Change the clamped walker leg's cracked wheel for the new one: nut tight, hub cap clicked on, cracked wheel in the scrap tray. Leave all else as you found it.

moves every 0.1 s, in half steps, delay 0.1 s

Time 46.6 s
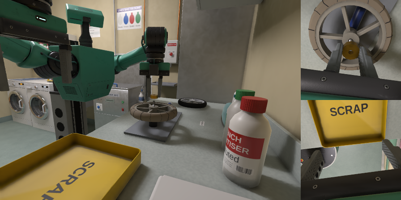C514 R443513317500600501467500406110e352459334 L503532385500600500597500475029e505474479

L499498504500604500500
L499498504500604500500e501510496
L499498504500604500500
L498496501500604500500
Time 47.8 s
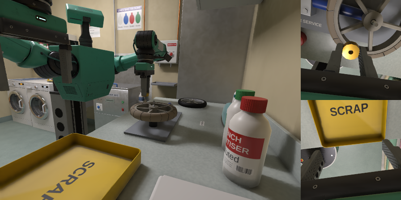C514 R443513317500600501467500406110e352459334 L492532401500600500464500407029e514479491

L455500562500538500500
L455502562502538501500
L456506558502536501500
L466524546502536501500e511512520
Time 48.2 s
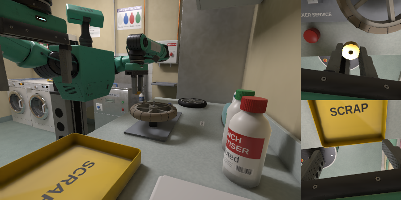C514 R443513317500600501467500406110e352459334 L483533413501600500439500421029e518479499

L478544531502536501500e510526509
L491566516502528501500e510538503
L496580505500516500500
L498580501500508500500
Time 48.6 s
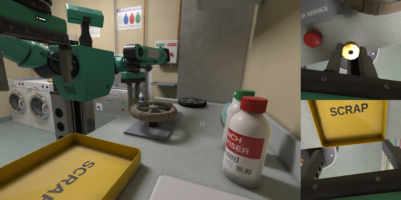C514 R443513317500600501467500406110e352459334 L480547417500600501424501435029e520486501

L499572502
L499560504
L499548504
L499532502
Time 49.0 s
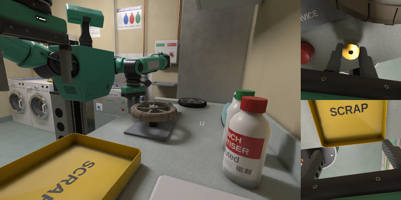C514 R443513317500600501467500406110e352459334 L480560417500600501423501436029e521493500

L499520502
L499508502
hold
hold
L499498502
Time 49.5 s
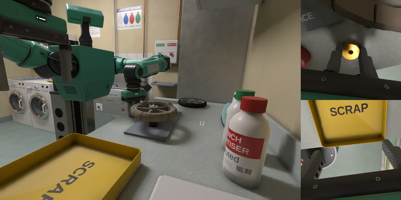C514 R443513317500600501467500406110e352459334 L480564417500600501423501436029e521496499

hold
hold
hold
L499498504500500500518
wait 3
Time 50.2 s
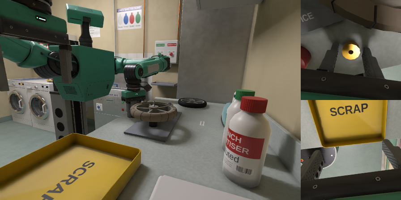C514 R443513317500600501467500406110e352459334 L480564417500600501423501436047e521496499

hold
L498478501498500499500
L499452502
L506426508
L516414517
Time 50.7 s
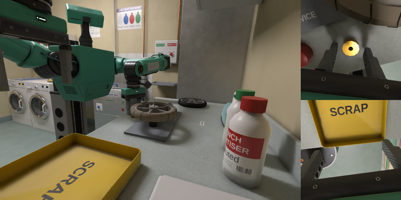C514 R443513317500600501467500406110e352459334 L480557417500600500423500436047e521491501

L542428535
L568454551500496500507
L584476562499492502500
L587490565500490500500
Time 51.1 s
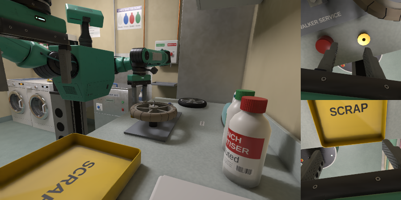C514 R443513317500600501467501406110e352459334 L491544425500600500424500435054e524486515

L587498565500490500500
L587500565500490500500
L589498566500488500500e504502572
L589498566501488498500e501500569
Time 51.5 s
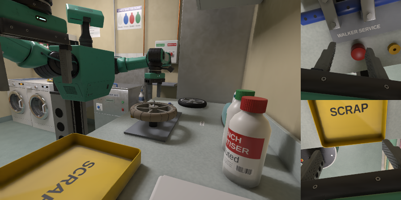C514 R443513317500600501467501406110e352459334 L511544439500600500430499429054e527488533

L587496565501488498500e498502564
L587498565500488500500e497506562
L590498564500488500500
L589498566500490500500
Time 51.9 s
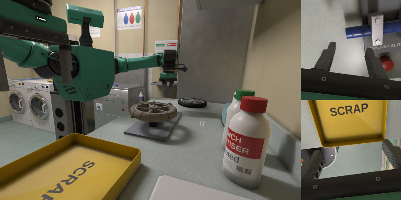C514 R443513317500600501467500406110e352459334 L531543453500600500437500423054e526489548

L587498565501490498500
L588496563501488498500
L586498563500488500500
L584498562498488499500
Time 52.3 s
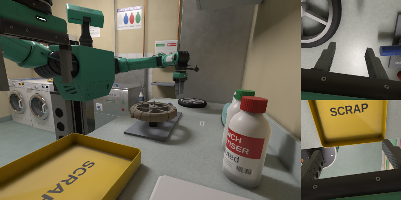C514 R443513318500600501467500406110e352459334 L548543465500600500442500418054e525490555

L575498555499490498500
L566498551501492498500
L553502540501494498500
L542504533500494500500e499498502
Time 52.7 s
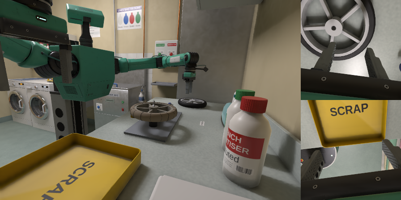C514 R443513318500600501467500406110e352459334 L565543477500600500449500414054e524492561

L529508523500496500500
L517508513
L506508508501498498500
hold
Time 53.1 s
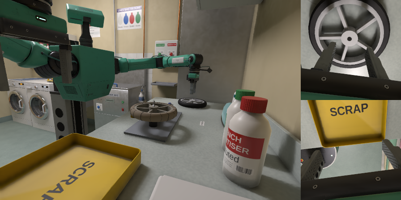C514 R443513317500600501467500406110e352459334 L572545482500600500451500413054e524492562

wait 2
L499498502
hold
R495502503502502499500
R493506502503504497500
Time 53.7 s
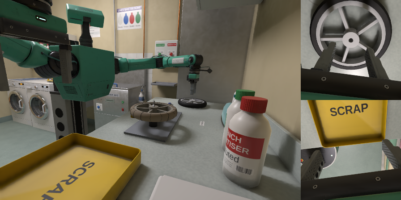C514 R443513317500600501467500406110e352459334 L573546482500600500452500412054e523492562

R493508502506504495500e494522492
R493512502507504496500e495530488
R493518502507506496500e493536488
R494522505510508495500e491540487
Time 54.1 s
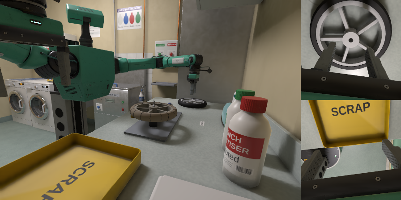C514 R442515317503600505464505407110e349464332 L573546482500600500452500412054e523492562

R497522510512508493500e492546485
R500526513514506494500e497552482
R506530516514506494500e502562480
R513530520515506492500e506566479
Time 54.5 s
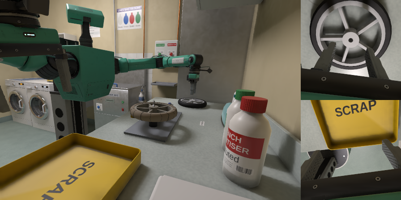C514 R442521319508599514460515410110e347474330 L573546482500600500452500412054e523492562

R519530526517504492500e512568479
R526532533516500494500e521572477
R532530539516500494500e528576477
R541526545516498494500e538576476
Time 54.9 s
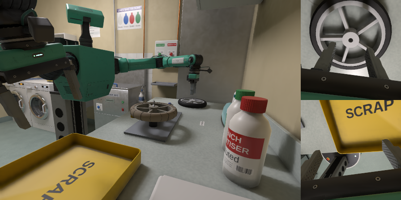C514 R448529325514595527459530414110e350491325 L573546482500600500452500412054e523492562

R547520551516496494500e551568475
R554516557516494496500e561564478
R559510563513492498500e568558480 Le499500496
R561506568511490497500e574548482
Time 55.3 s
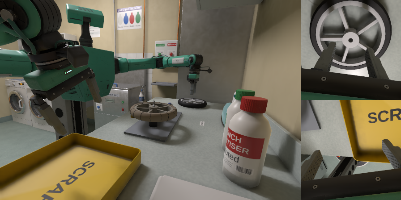C514 R459534336515591538463541417110e361504320 L573546482500600500452500412054e523492562

R565498571509490498500e584536485
R564494575506490502500e587528488
R561486576502488501500e592512492
R559482578499488502500e591504495
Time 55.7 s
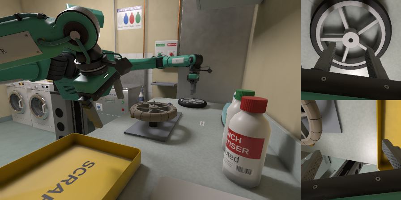C514 R473533351512589544470546416110e380510318 L573546482500600500452500412054e523492562

R555480576495490503500e598490500
R551482573493492504500e591482504
R547482566490496507500e591474508
R545486559485500508500e586462511
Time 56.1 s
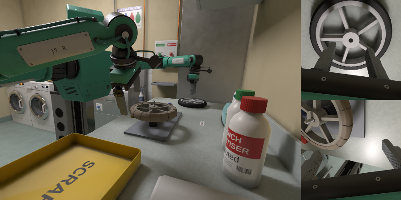C514 R486529367506591541475541412110e399506318 L573545482500600500452500412054e523491562

R541488552481502507500e579458515 Le502508494
R537486546481504507500e570454516
R532488541480506505500e567448522
R527486535480506505500e560444524
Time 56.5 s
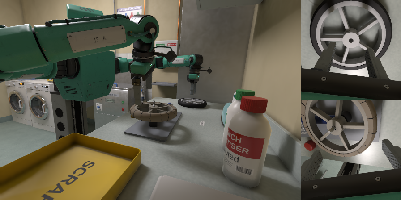C514 R495527377501596528470527408110e415495321 L573546482500600500452500412054e523491562

R523486530480506503500e550450523
R520486523481506501500e543452523
R518488518481506501500e539454524
R514486515483506501500e533460522
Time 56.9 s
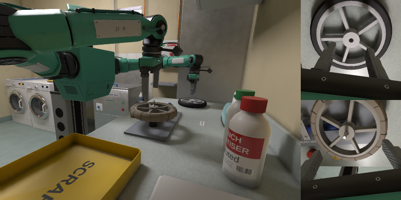C514 R500525383500599513466512407110e424484326 L573546482500600500452500412054e523492562

R511488512485506500500e527464521
R508490509488506499500e520472516
R505492506492504500500e515480513
R501494502494502500500e512486510
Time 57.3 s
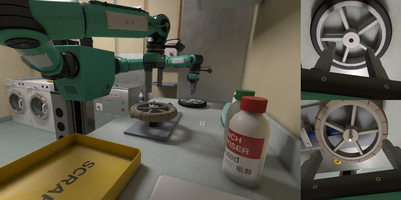C514 R503523385500600503462503408110e427479329 L573546482500600500452500412054e523491562

hold
hold
R498498501
hold
hold
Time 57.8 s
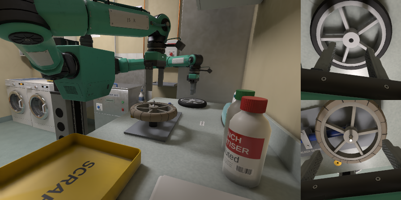C514 R503522385500600500461500408110e428477330 L573546482500600500452500412054e523492562

R498496501
hold
hold
R498502501500500500460
R495522503498500499460
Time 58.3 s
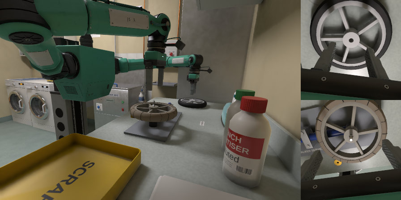C514 R503522385500600500461500408109e428477330 L573546482500600500452500412054e523492562

R493546502498500499460
R493560502500500500476
R496562501
R496554501e503520497
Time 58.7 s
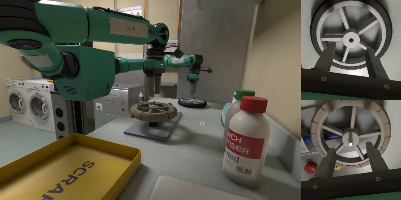C514 R502531386500600500461500408054e428480329 L573546482500600500452500412054e523492562

R498544501
R498530501
R498520501
R498510501
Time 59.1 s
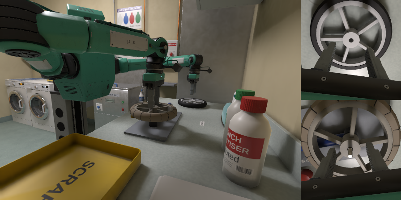C514 R502541385500600500461500408054e428485328 L573546482500600500452500412054e523492562

hold
hold
R498498501501500498460
R498498501501500498460
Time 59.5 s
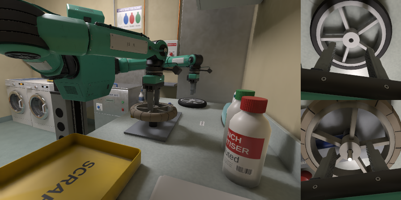C514 R502542386500600500461500408054e428485328 L573546482500600500452500412054e523492562

R498498499500500500460
hold
R498498499
hold
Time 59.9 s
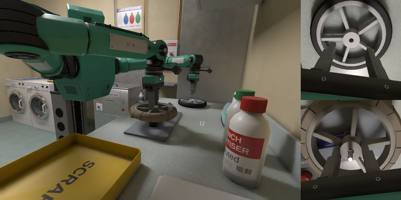C514 R502542386500600500461500408038e428485328 L573546482500600500452500412054e523492562

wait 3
R498490499
R498484499
R498476499
R498470499
R498466499
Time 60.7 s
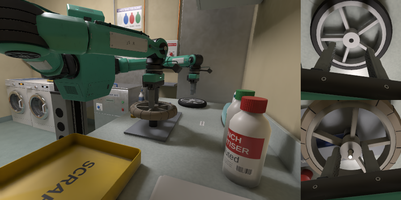C514 R502540386500600500461500408038e428484328 L573546482500600500452500412054e523492562

R498462499
R498456499
R496450499e502476507
R493440494e496472505
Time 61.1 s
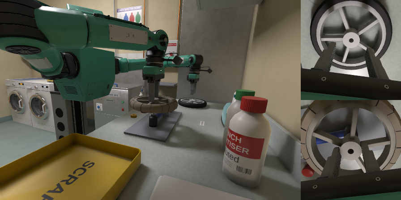C514 R502532386500600500461500408038e427480329 L573546482500600500452500412054e523491562

R486438483e487476500
R467454455
R448476429
R437492411
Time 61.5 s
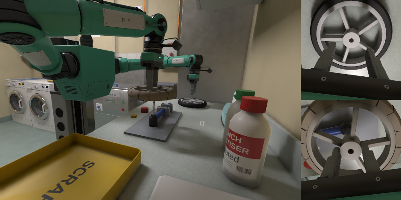C514 R499522381500600500461500408038e422478327 L573546482500600500452500412054e523491562

R436496406
R435498408e415520477
R437496411
R437496411
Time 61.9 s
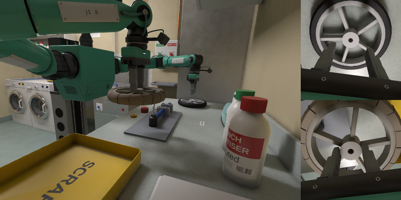C514 R485522361500600500461500408038e402483320 L573546482500600500452500412054e523492562

R435498410
R437506411
R438514411
R440522414
